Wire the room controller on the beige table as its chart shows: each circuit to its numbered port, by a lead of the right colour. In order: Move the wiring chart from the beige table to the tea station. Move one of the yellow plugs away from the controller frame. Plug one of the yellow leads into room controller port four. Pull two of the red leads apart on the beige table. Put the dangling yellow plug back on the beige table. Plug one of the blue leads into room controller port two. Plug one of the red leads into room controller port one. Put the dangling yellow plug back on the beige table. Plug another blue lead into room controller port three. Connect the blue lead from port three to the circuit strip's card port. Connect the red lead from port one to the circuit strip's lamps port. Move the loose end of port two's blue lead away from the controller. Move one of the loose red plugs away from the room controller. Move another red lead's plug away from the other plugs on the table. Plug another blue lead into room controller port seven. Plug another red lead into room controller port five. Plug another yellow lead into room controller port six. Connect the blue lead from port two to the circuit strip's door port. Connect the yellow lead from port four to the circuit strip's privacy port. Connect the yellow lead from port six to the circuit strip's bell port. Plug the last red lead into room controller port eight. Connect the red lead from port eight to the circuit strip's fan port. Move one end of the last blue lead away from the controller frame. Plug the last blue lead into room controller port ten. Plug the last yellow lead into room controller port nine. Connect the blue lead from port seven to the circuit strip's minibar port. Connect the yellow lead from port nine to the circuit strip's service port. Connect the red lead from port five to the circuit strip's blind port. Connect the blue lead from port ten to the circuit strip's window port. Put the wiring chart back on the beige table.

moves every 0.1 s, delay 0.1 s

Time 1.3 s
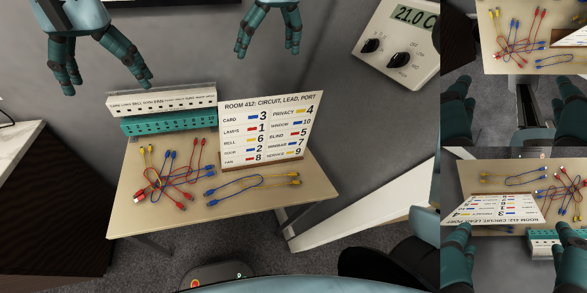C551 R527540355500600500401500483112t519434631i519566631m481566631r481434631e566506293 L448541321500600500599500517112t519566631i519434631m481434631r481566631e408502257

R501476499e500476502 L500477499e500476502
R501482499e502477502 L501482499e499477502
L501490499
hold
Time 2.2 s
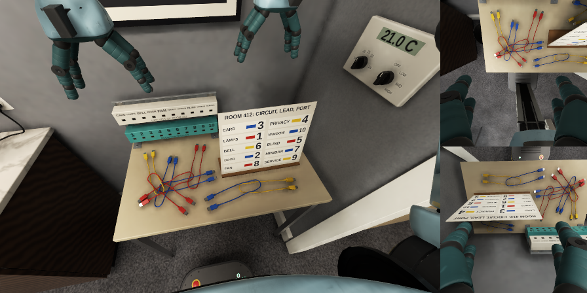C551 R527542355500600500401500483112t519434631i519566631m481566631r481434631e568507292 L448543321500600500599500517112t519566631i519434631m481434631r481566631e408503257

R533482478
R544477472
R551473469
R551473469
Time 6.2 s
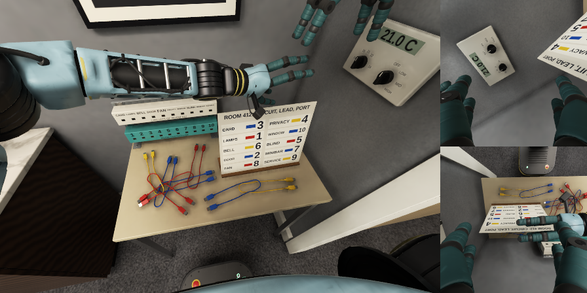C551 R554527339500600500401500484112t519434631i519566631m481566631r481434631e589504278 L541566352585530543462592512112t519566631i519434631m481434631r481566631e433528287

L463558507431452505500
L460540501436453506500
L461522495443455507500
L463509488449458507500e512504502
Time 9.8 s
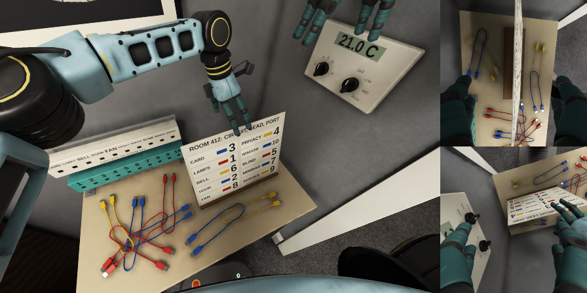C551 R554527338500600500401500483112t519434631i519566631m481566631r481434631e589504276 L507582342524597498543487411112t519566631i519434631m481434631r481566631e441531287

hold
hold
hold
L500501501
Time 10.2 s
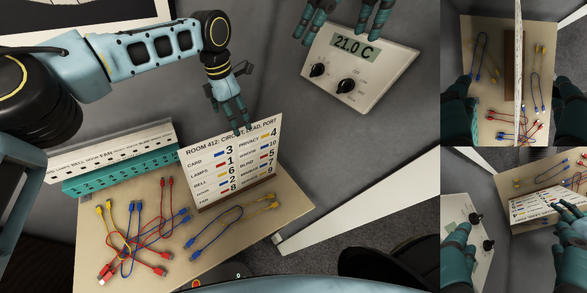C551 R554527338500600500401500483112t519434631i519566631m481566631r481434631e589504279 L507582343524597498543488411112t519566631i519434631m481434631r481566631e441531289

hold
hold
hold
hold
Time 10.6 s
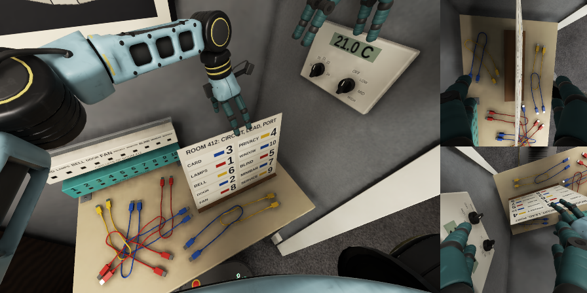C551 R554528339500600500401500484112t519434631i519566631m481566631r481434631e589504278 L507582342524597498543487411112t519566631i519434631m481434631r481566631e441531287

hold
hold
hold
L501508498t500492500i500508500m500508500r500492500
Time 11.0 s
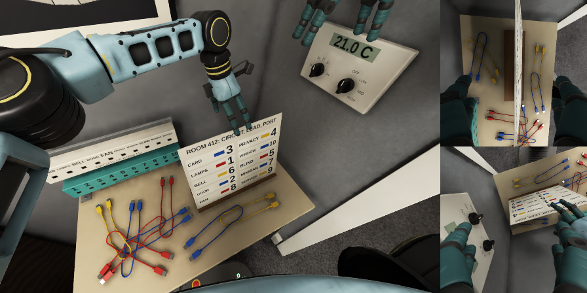C551 R554527339500600500401500484112t519434631i519566631m481566631r481434631e589504278 L507582343524597498543487411112t519566631i519434631m481434631r481566631e441531288

L504517495t500488500i500512500m500512500r500488500
L506527494t500489500i500512500m500512500r500489500
L507531494t500489500i500511500m500511500r500489500
L507531495t500489500i500511500m500511500r500489500
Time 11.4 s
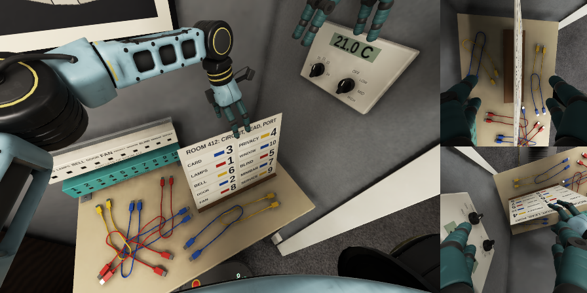C551 R554527339500600500401500484112t519434631i519566631m481566631r481434631e589504278 L509588342524597498543487411092t519554631i519446631m481446631r481555631e441534289

L506527496t500489500i500511500m500511500r500489500
L505523497t500490500i500511500m500511500r500489500
L504518497t500497500i500504500m500504500r500496500
L502511498t500487498i500519498m500519498r500481498
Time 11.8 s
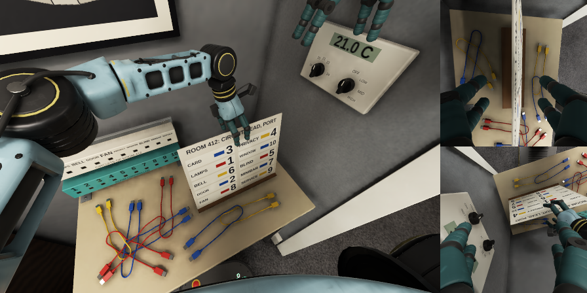C551 R554527339500600500401500484112t519434631i519566631m481566631r481434631e589504278 L511598341524597498543487411066t519540631i519458631m481458631r481542632e442539290

Lt500497500i500504500m500504500r500496500
Lt500486498i500521496m500521496r500479496
Lt500504500i500495500m500495500r500505500
hold
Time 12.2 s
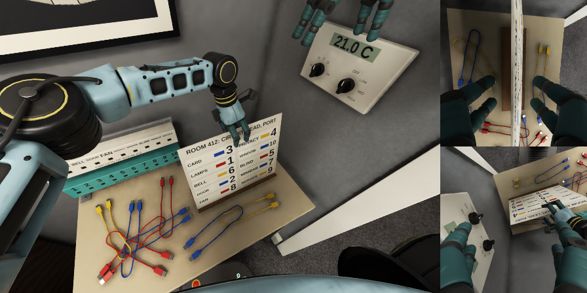C551 R554527339500600500401500484112t519434631i519566631m481566631r481434631e589504278 L512600341524597498543487411042t519530630i519472630m481472630r481528630e442539290

Lt500508501
hold
Lt500491500i500509500m500509500r500491500
Lt500483501i500508502m500508502r500492502
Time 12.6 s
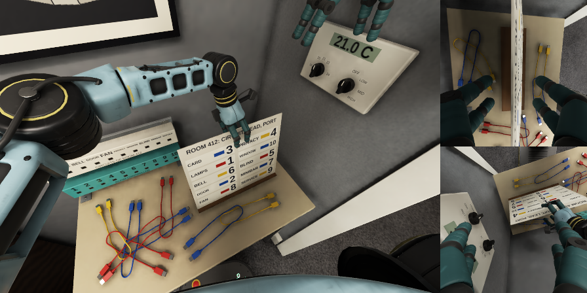C551 R554527339500600500401500484112t519434631i519566631m481566631r481434631e589504278 L512600341524597498543487411058t519538631i519463631m481463631r481537631e442539290

Lt500483501i500510501m500510501r500490501
Lt500484500i500510500m500510500r500489500
Lt500483498i500512499m500512499r500488499
Lt500486498i500512499m500512499r500488499
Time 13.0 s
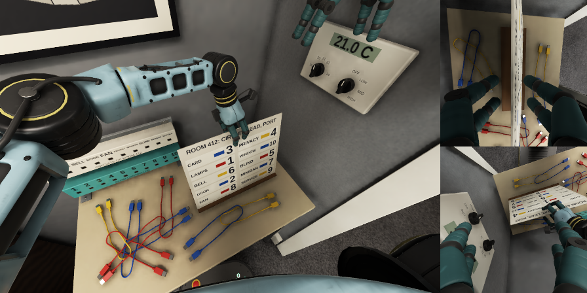C551 R554527339500600500401500484112t519434631i519566631m481566631r481434631e589504278 L512600341524597498543487411025t519516632i519475632m481475632r481524632e442539290

Li500511499m500511499r500489499
Lt500494498i500511498m500511498r500489498
Lt500494498i500511498m500511498r500489498
Lt500495498
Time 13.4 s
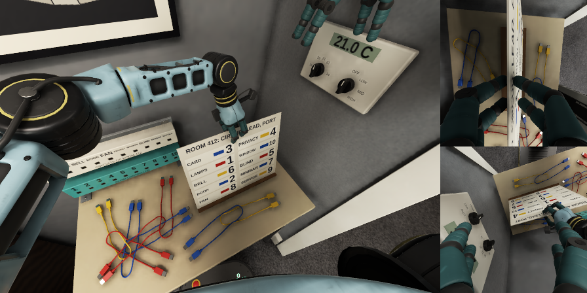C551 R554527339500600500401500484112t519434631i519566631m481566631r481434631e589504278 L512600341524597498543487411001t519505630i519488631m481489630r481511630e442539290

Li500511497m500508498
Li500512496m500511497r500496499
Li500514494m500513495r500493497
Lt500495497i500515493m500514494r500490496
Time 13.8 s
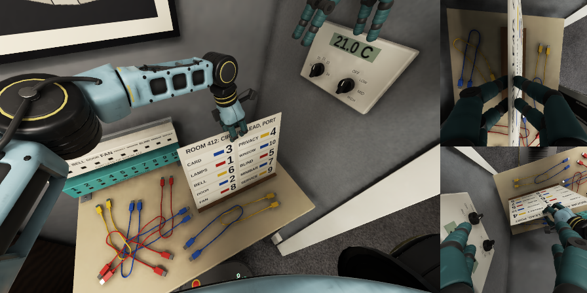C551 R554527339500600500401500484112t519434631i519566631m481566631r481434631e589504278 L512600341524597498543487411000t519506630i519492631m481493631r481508630e442539290

Lt500497499i500506498m500505498r500495498
L500498496t500486493i500520489m500520489r500480489e501495498
L502496492501499500500t500477486i500533477m500532477r500467477e500493499
L505493487t500475483i500537471m500536471r500464472
L506490483t500476484r500465473
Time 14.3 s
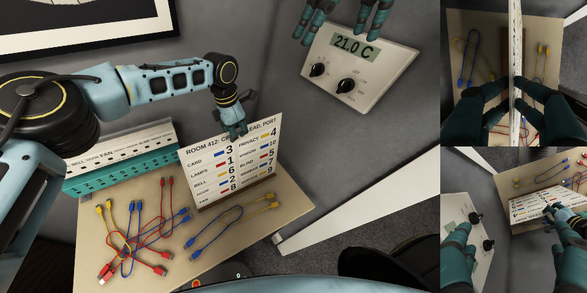C551 R554527339500600500401500483112t519434631i519566631m481566631r481434631e589504278 L512600340524597498544488411000t519505630i519492631m481494631r481506630e442537290

L507485480
L508478480
L508469479
L507463478
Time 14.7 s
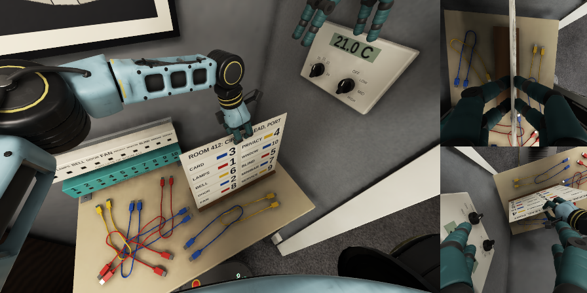C551 R554527339500600500401500483112t519434631i519566631m481566631r481434631e589504278 L515595333524597499544489411000t519505630i519493630m481494630r481506630e440533288

L499462476e491478492
L488465474e481477490
L471471472e466478488
L458476469e454482485
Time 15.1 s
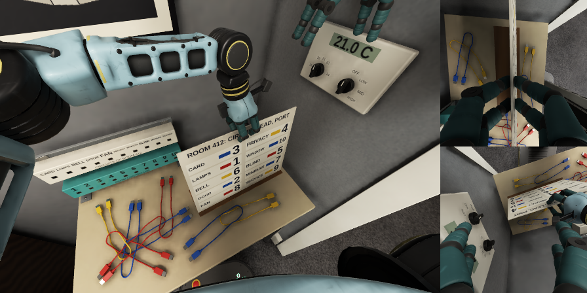C551 R554528339500600500401500483112t519434631i519566631m481566631r481434631e589504278 L514583326524597500544489411000t519505630i519493630m481494630r481506630e434525285

L449480468e447486481
L446481467e446489478
L446482467e448492475
L447482467e449495472
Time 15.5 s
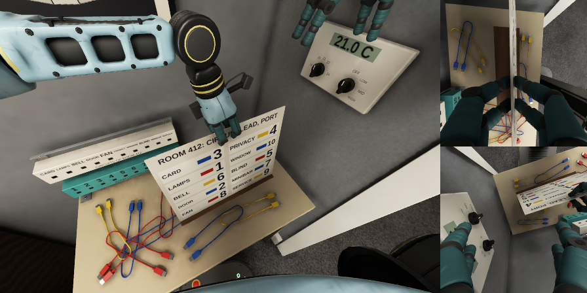C551 R554527339500600500401500483112t519434631i519566631m481566631r481434631e589504278 L498576315524597500544489411000t519505630i519493630m481494630r481506630e415520278

L447482467e451499469
L447482468e453502466
L446482468e455505463
L446482468e458507461
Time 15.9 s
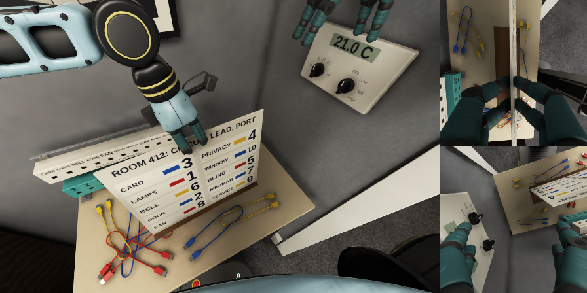C551 R554527339500600500401500483112t519434631i519566631m481566631r481434631e589504278 L480570305524597500544489411000t519505630i519493630m481494630r481506630e398520266

L447483467e460510459
L447483467e463513457
L447482467e467517456
L447482468e470520455
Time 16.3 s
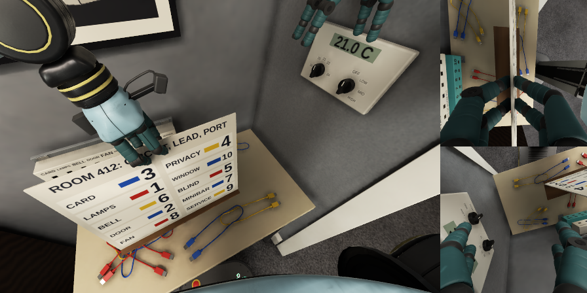C551 R554528339500600500401500483112t519434631i519566631m481566631r481434631e589504278 L462564294525597500544489411000t519505630i519493630m481494630r481506630e384524250

L448482468e474522455
L449483468
L457485472
L466488478
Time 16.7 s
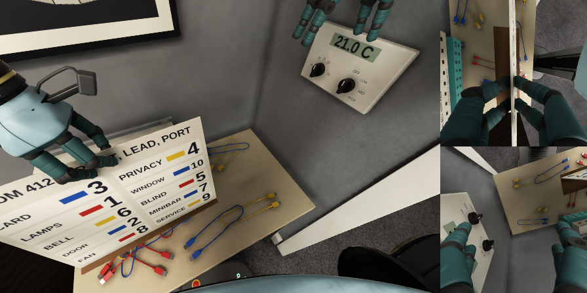C551 R554527339500600500401500483112t519434631i519566631m481566631r481434631e589504279 L445558283525597500544489411000t519505630i519493630m481494630r481506630e376532235

L480493487
L491496494
hold
hold
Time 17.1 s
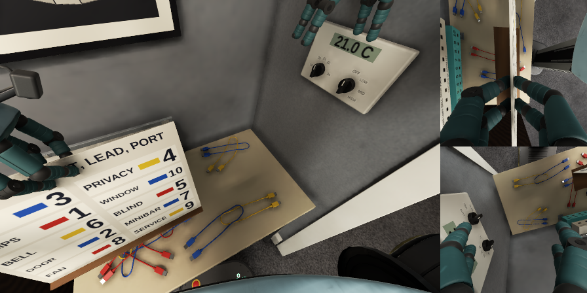C551 R554527339500600500401500483112t519434631i519566631m481566631r481434631e589504279 L438556279524597499544488411000t519505630i519493630m481494630r481506630e375535232

hold
hold
hold
hold
L502499499t500477485
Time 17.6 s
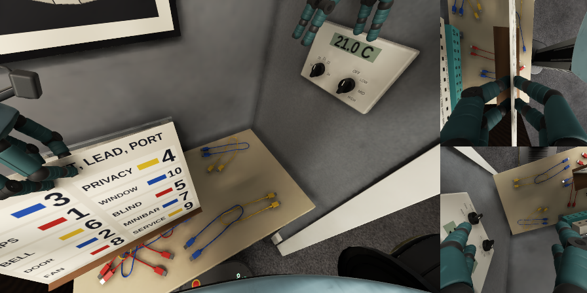C551 R554527339500600500401500484112t519434631i519566631m481566631r481434631e589504279 L438556279524597499544488411000t519505630i519493630m481494630r481506630e375535232

hold
hold
hold
L500498499
hold
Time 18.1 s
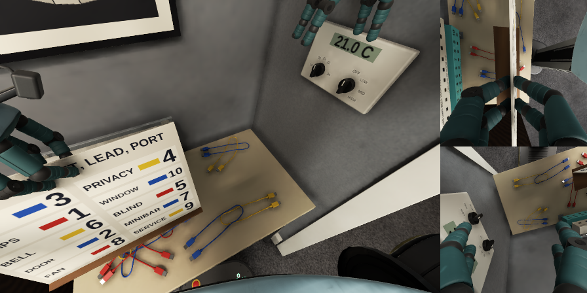C551 R554527339500600500401500484112t519434631i519566631m481566631r481434631e589504279 L438556279524597499544488411000t519505630i519493630m481494630r481506630e375535232

B497502505
B486506518
B472512535
B460517550
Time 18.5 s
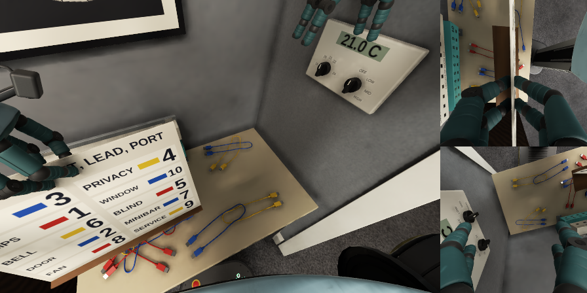C551 R554528338500600499401499484112t519434631i519566631m481566631r481434631e588504275 L438556278524597498544487411000t519505630i519493630m481494630r481506630e373534228

B453520560
B451520563
B454519558
B464515546
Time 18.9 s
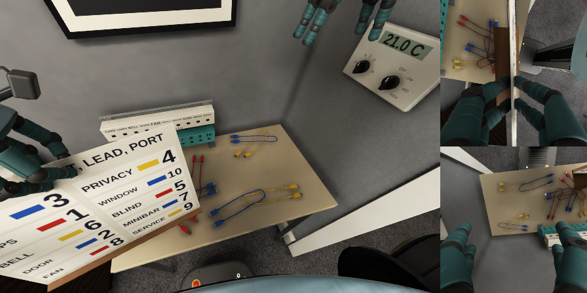C551 R554526339500600500401501483112t519434631i519566631m481566631r481434631e591504280 L438556279524597499544488411000t519505630i519493630m481494630r481506630e376535233

B477510530
B491505512
B498505501
B499511499
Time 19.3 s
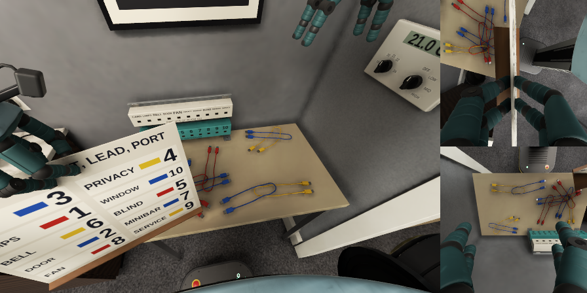C551 R555527339500600500401500484112t519434631i519566631m481566631r481434631e589504280 L438556280524597499544488411000t519505630i519493630m481494630r481506630e375534233

B496519500
B493527500
B491534500
B490541500
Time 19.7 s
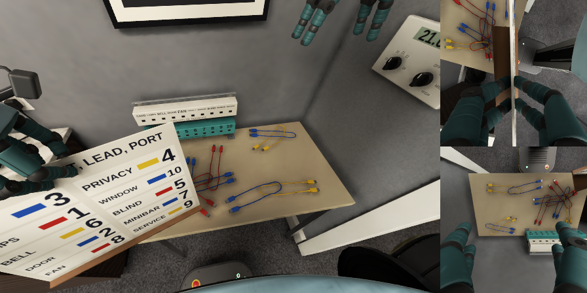C551 R554527338500600500401500484112t519434631i519566631m481566631r481434631e589504278 L438556279524597499544488411000t519505630i519493630m481494630r481506630e374535231

B488547500
B487552500
B486556500
B485560501
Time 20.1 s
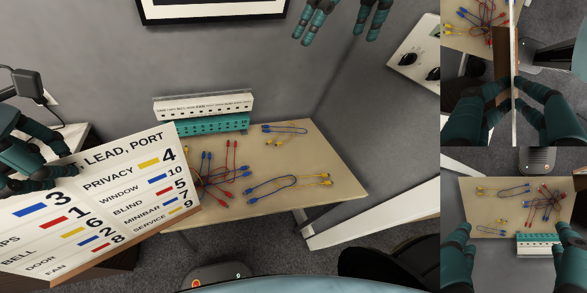C551 R554527339500600500401500483112t519434631i519566631m481566631r481434631e589504278 L438556279524597498544488411000t519505630i519493630m481494630r481506630e374534231

B484564501
B484566500
B484567500
B483568501
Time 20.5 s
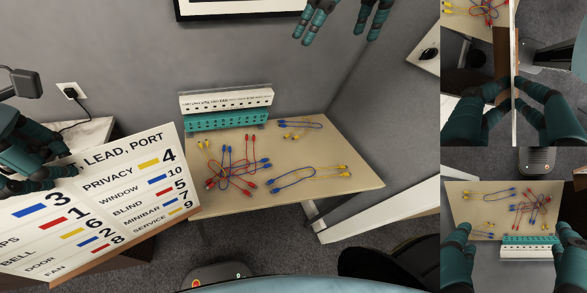C551 R554527339500600500401500483112t519434631i519566631m481566631r481434631e589504279 L438556280524597499544488411000t519505630i519493630m481494630r481506630e375535232

B483567501
B484566500
B484564500
B485561500
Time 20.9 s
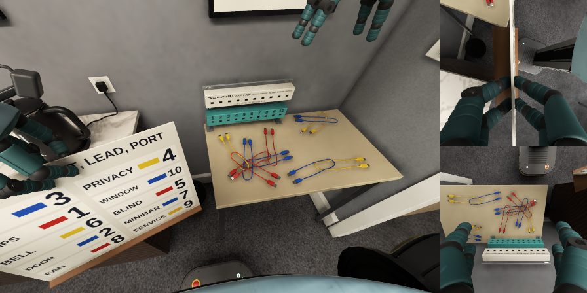C551 R554527339500600500401500484112t519434631i519566631m481566631r481434631e590504279 L438556279524597499544488411000t519505630i519493630m481494630r481506630e375534232

B486557501
Lt500478486 B487553501
B488547500
B489541500
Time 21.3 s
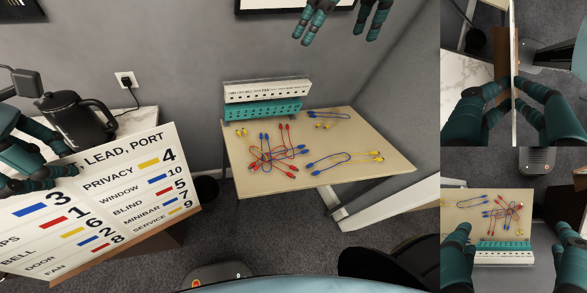C551 R554527339500600500401500483112t519434631i519566631m481566631r481434631e590504279 L438556280524597499544488411000t519505630i519493630m481494630r481506630e376534232

B491535500
B493529500
B495521500
B497513500
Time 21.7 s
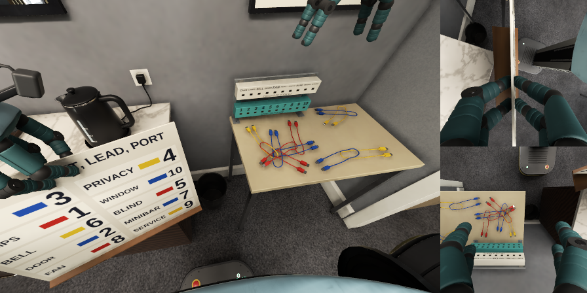C551 R555527339500600500401500484112t519434631i519566631m481566631r481434631e590504279 L438556280524597499544488411000t519505630i519493630m481494630r481506630e376534233

B499506500
hold
hold
hold
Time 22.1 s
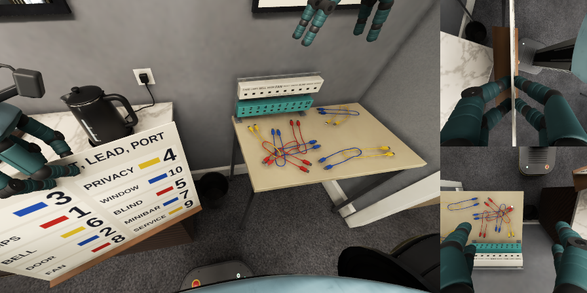C551 R554527339500600500401500484112t519434631i519566631m481566631r481434631e589504278 L438556280524597499544488411000t519505630i519493630m481494630r481506630e375534232

hold
hold
hold
hold
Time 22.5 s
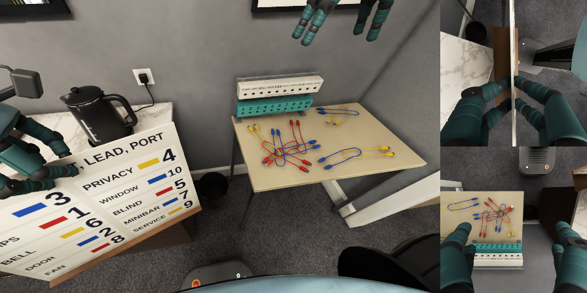C551 R554527339500600500401500484112t519434631i519566631m481566631r481434631e590504279 L438556280524597499544488411000t519505630i519493630m481494630r481506630e375534232

hold
hold
hold
hold
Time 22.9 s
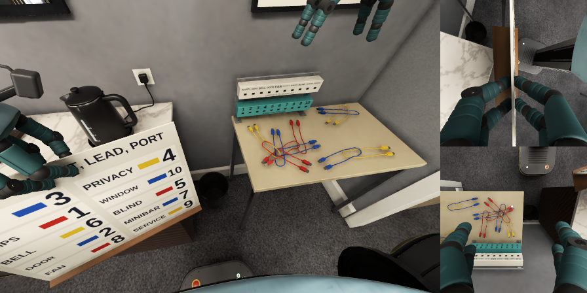C551 R554527339500600500401500484112t519434631i519566631m481566631r481434631e589504279 L438556279524597499544488411000t519505630i519493630m481494630r481506630e375534232

L493499504500501500500
L486499511500503500500
L475500519500505500500
L467501525500507500500
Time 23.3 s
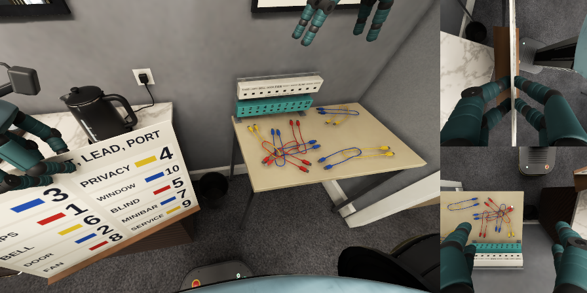C551 R554527339500600500401500484112t519434631i519566631m481566631r481434631e589504279 L434556283524597498541487410000t519505630i519493630m481494630r481506630e375535232

L462501529500508501500
L461501531500509501500
L461501531501509501500
L461501531501509501500
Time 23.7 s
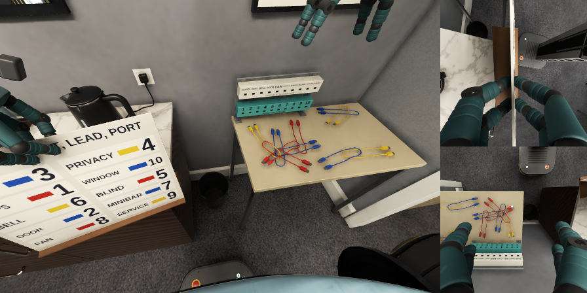C551 R554527339500600500401500484112t519434631i519566631m481566631r481434631e590504278 L421557294525597495532487406000t519505630i519493630m481494630r481506630e375536235

L460501531501509501500
L460501531501508501500e506493518
L461501530501508501500e507492518
L464502529501508501500
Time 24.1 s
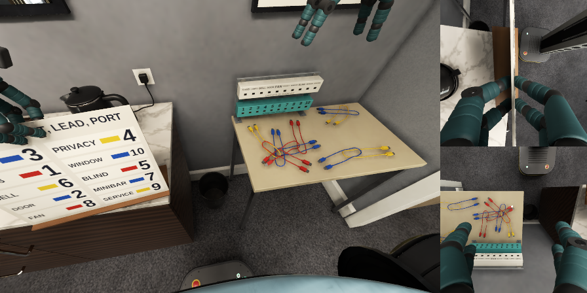C551 R554527339500600500401500484112t519434631i519566631m481566631r481434631e590504278 L407558305524597492522487403000t519505630i519493630m481494630r481506630e377535240

L471506522501507502500
L481511515
L490513507
L497512502501501501500
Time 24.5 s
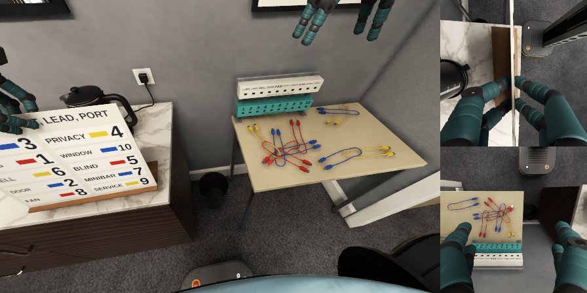C551 R554527339500600500401500483112t519434631i519566631m481566631r481434631e590504278 L398561311523597491516487402000t519505630i519493630m481494630r481506630e378535244

L500507499
hold
hold
hold
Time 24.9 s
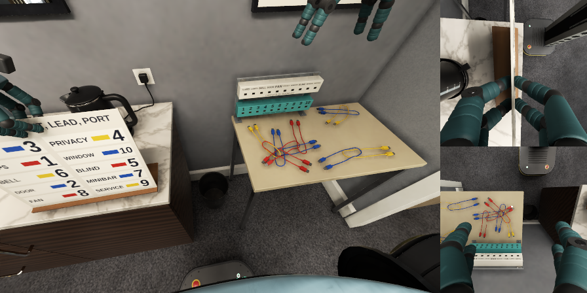C551 R554527339500600500401500484112t519434631i519566631m481566631r481434631e590504278 L398564311522597492516488402000t519505630i519493630m481494630r481506630e378535244

hold
hold
hold
L502498499
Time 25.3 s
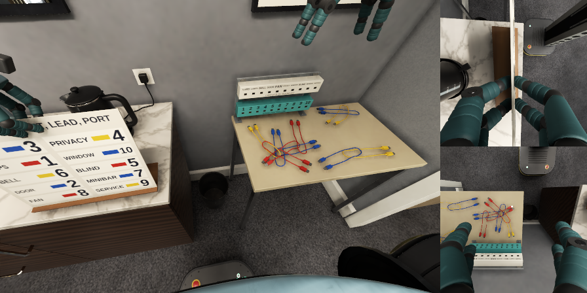C551 R554527339500600500401500484112t519434631i519566631m481566631r481434631e589504278 L398564311522597492516488402000t519505630i519493630m481494630r481506630e378535244

hold
hold
hold
hold
L501500499
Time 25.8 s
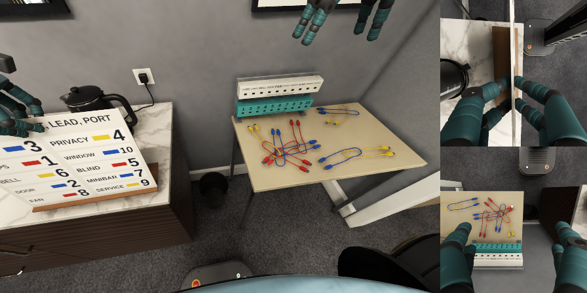C551 R554527339500600500401500484112t519434631i519566631m481566631r481434631e589504278 L398564312522597492516488402000t519505630i519493630m481494630r481506630e378535244

L501502499
L501504499
L501505498
L501505498
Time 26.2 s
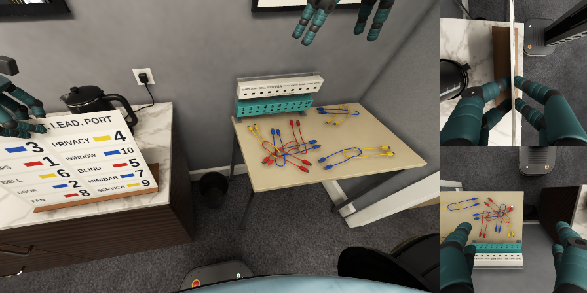C551 R554527339500600500401500484112t519434631i519566631m481566631r481434631e589504278 L398565312522597492516488402000t519505630i519493630m481494630r481506630e377536244

L501505498
L501505499
L501506499
L501506499
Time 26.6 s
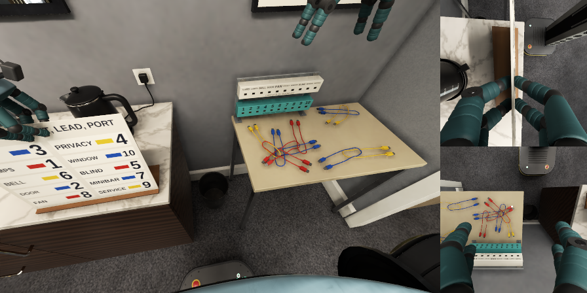C551 R554527339500600500401500484112t519434631i519566631m481566631r481434631e589504278 L398568312522597492516488402000t519505630i519493630m481494630r481506630e377537243

L500506498
L501498498
hold
hold
